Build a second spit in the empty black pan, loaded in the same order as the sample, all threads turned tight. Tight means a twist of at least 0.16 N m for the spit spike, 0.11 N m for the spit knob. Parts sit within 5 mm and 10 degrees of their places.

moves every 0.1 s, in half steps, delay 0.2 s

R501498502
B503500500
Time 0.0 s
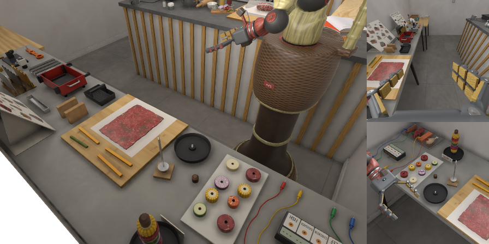C542 R531608495429550549557500582132e626492508

B511500500
B521500500
B529500500
R492500498 B533500500
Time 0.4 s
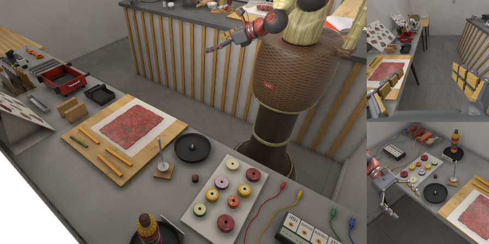C542 R529607493429550549557500582132e624492506

B533500500
B528500500
B519500500
hold
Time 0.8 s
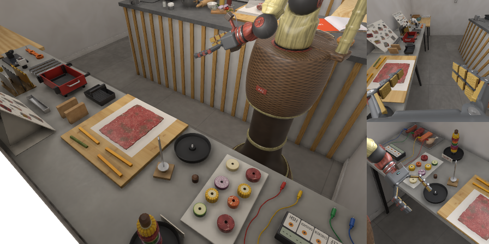C542 R516608483429550549557499582132e614492498

hold
hold
hold
hold
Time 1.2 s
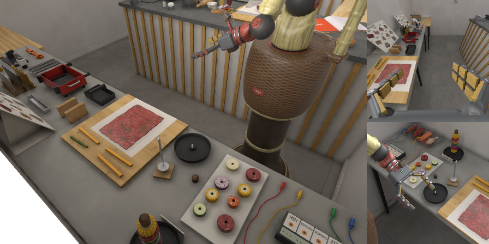C542 R515607483429550549557500582132e611492496

hold
hold
hold
hold
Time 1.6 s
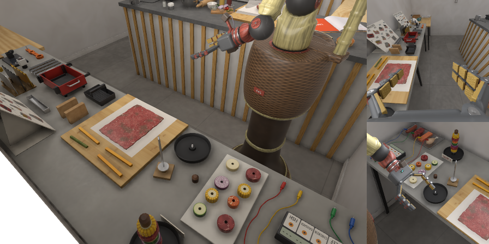C542 R514608482429550549557499582132e610492495

hold
hold
Re499504498
Re501506502
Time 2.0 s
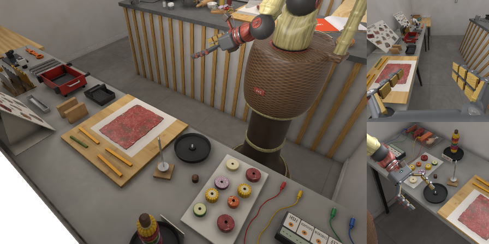C542 R515608482429550549557500582132e610492495

Re505508504
Re507510507
Re507512507
Re507512507
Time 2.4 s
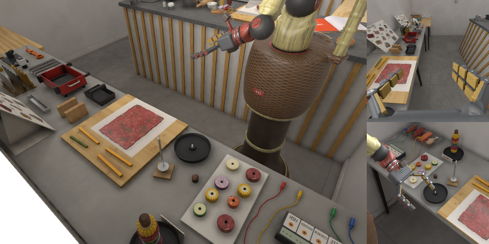C542 R515608482429550549557500582132e611493497

R499496503e506510506
Re505508504
Re504506502
Re503504501
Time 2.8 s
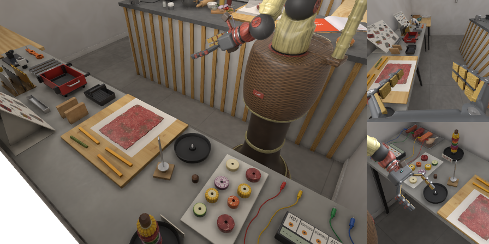C542 R515608482429550549557500582132e613496498

Re500504500
Re505510504
Re508514509
hold
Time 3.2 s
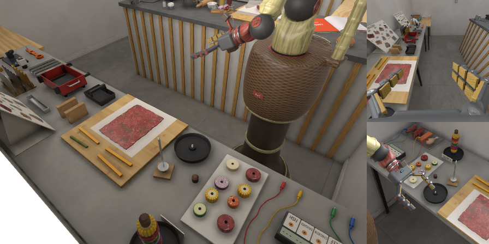C542 R515608482429550549557500582132e614497499

hold
hold
hold
hold
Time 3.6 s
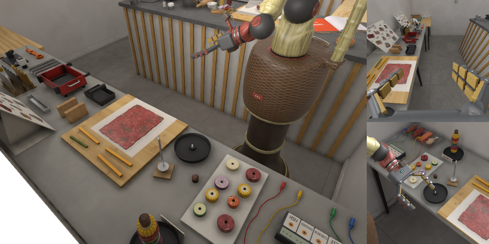C542 R515608482429550549557500582132e615498500

hold
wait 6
R502496503
hold
hold
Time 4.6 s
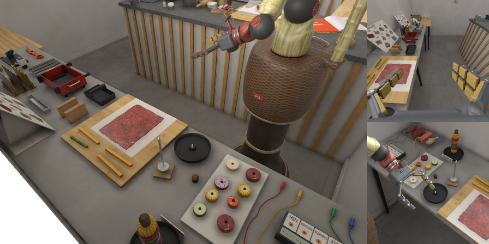C542 R515608482429550549557500582132e615498500

hold
R496498493496504500460
R491500482489512502460
R481500462481522500460
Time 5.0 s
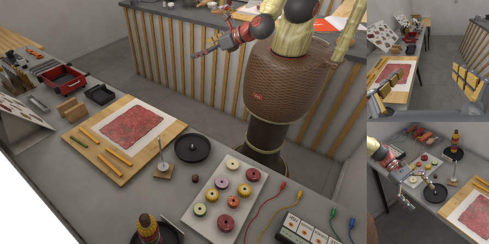C542 R515608482429550549557500582132e615498500

R474502443472530501500
R464502424463540502500
R459502412457546503460
R456500407454548503460
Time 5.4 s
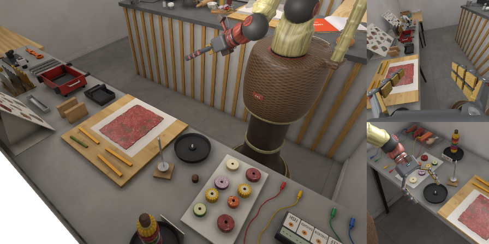C542 R509608469441560554575516565122e605499489

R458500406453550501460
R458500406453552501460
R455502406453552501460
R455504406455552500460
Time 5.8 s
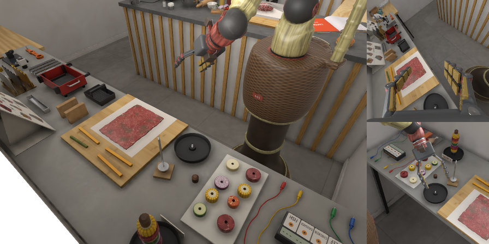C542 R501609450458575552591530529091e594501479

R454508404457552499463
R454514401457552499500
R456518403456552497500
R457520404456552494500
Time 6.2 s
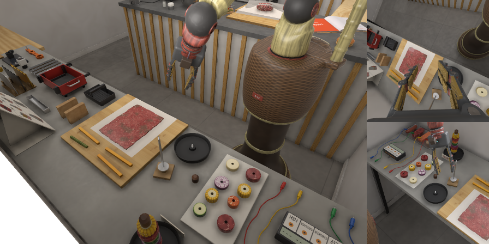C542 R491611428478589539593531481054e579506468

R456524407460550492500
R455530410465544493500
R459532412471536495500
R466530422476526496500
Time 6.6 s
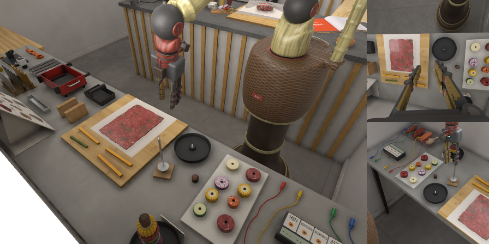C542 R482617406494598517579515440040e565514459

R469526435482520497500
R475522449488514500500
R481516462491508501500
R489508479493504500500
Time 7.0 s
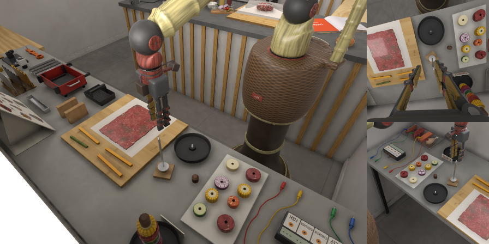C542 R474624389500600504566503425040e554525452

R494502490496502500500
hold
R500496500
R499496503
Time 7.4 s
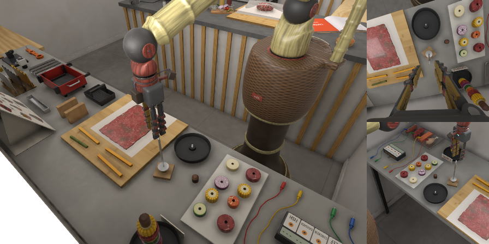C542 R472627384500600500563500423040e551530449

hold
hold
hold
hold
hold
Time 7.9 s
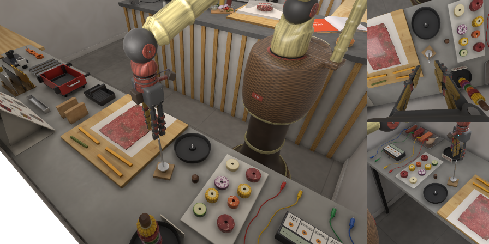C542 R472627384500600500564500423040e551530449

R501494506
R501492506
Re496526498
hold
Re493524497
hold
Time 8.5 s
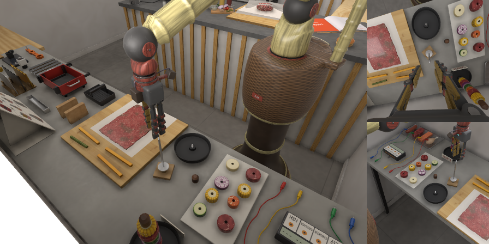C542 R472626384500600500564500423040e551530449

R502502503500502500482
R507512503
R508526502499500498500
R507540500
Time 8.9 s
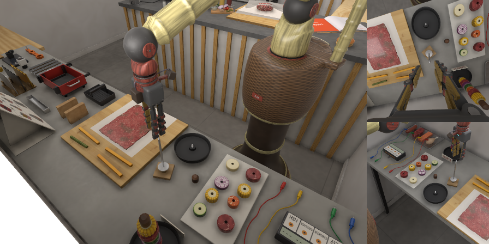C542 R472627384500600500563500422040e551531449

R504548500
R503548501
R501542502500500500500
R502534503
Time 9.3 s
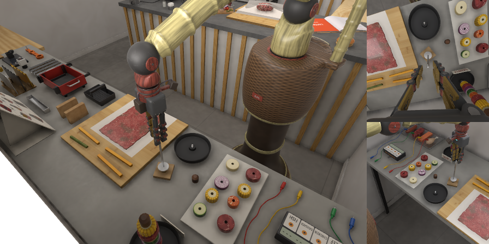C542 R473636383501600500563500422026e550534448

R502528503
R502522503
R502514503
R502508503
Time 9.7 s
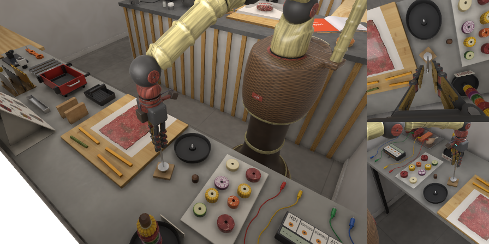C542 R473645383501600500563500422022e549539447

R500502504
hold
hold
R502496503
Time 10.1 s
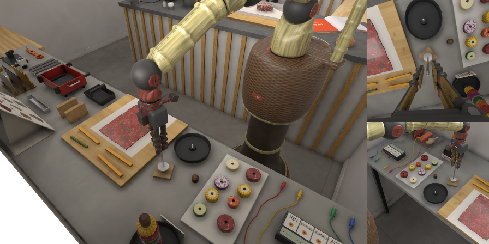C542 R473647383501600500563500422022e549540447

hold
R502496503500500500478
Re491528494
hold
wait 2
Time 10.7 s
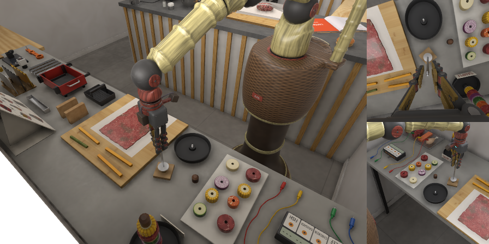C542 R473647383501600500563500422021e549540447

hold
hold
hold
hold
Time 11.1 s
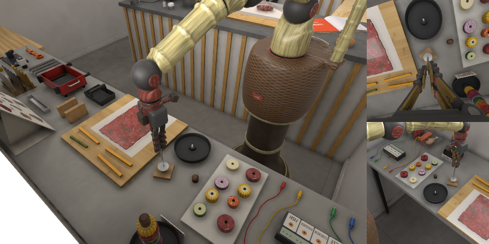C542 R473647383501600500563500422007e549541447

hold
R500490504
R500478504
R502460503500496500500
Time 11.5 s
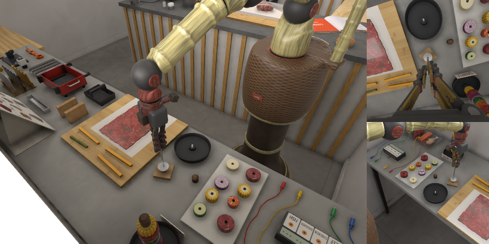C542 R473647383501600500563500422006e549541447

R506448506500492500500
R517450515500474500500e507482507
R531466530500448500500e517478515
R547482544500422500500e525472522
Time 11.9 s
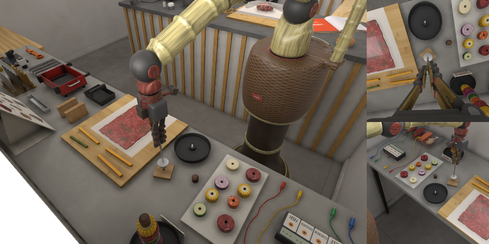C542 R474639384500600500567500426006e550537448

R557490554500400500500e532468529
R563496559502388499500e535470530
R562500558502384499500e534476528
R554496551502382499500
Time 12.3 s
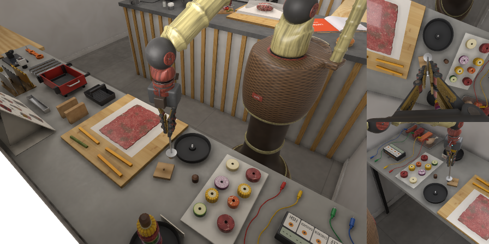C542 R486636395500600500600500490006e561525457

R548498546503382498500
R539496539502382499500
R535496533502382499500
R531496530502386499500
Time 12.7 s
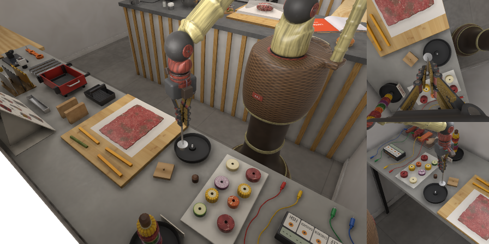C542 R496637405500600500571500570006e569519464

R529494527502394499500
R525496525501406497500
R520494521499418498500
R515496517500432500500
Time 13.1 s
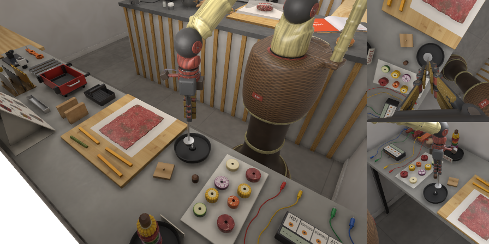C542 R503637410501600500500500600006e573515467

R513500513500446500500
R509504511500464500500
R505506508500482500500
R503506505500492500500
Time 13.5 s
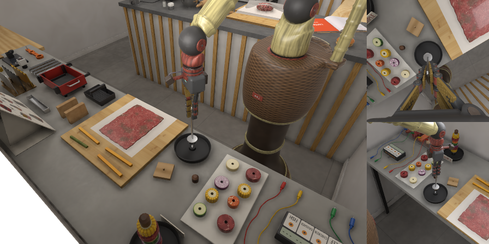C542 R505637412501600500460500592006e575514469

hold
hold
hold
hold
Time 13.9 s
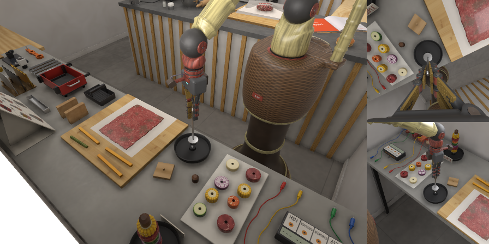C542 R505639413501600500457500590006e574514469

hold
hold
hold
Re497522499
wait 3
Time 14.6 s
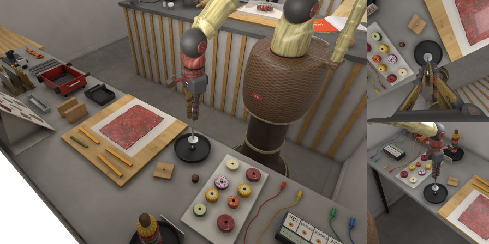C542 R505639413501600500457500590006e575515469

hold
hold
Re497516499
hold
Re500518500
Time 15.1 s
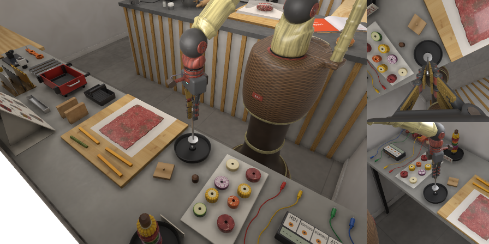C542 R505639413501600500457500590006e575515469

hold
Re496518498
Re500520500
R500496504e501524502
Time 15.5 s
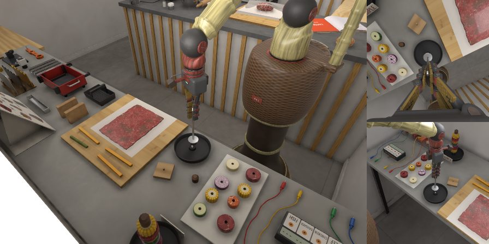C542 R506639413501600500457500590006e576517470

Re501522502
Re500522500
R502496503e500524500
Re503526501
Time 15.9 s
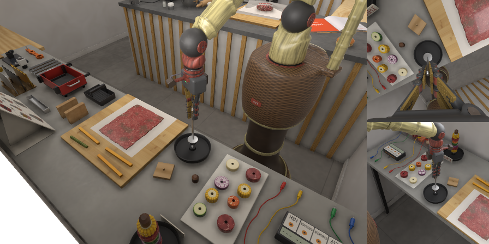C542 R505638413501600500457500590006e578521471

Re501526502
Re500524500
Re499522498
Re499520498
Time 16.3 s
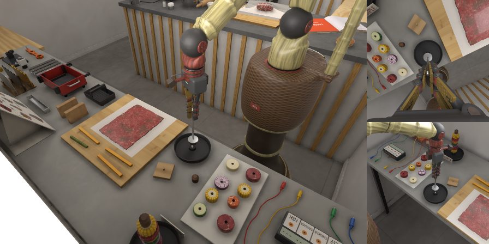C542 R505639413501600500457500590006e580527473

Re499518498
Re499516498
Re498516497
Re498514497
